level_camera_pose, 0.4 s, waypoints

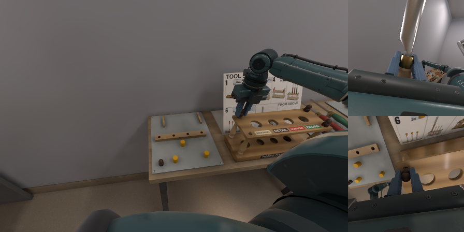R 270 377 439, -1 100 1, 99 1 15, 20. L -439 20 50, 56 -32 77, 81 -1 -59, 26. Base. Head -25 42. Camera 526, 0 67 74, 100 0 0
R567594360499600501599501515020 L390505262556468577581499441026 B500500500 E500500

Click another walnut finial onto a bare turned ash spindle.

R567599360499600501599501515000 L390505263555468577581499441000
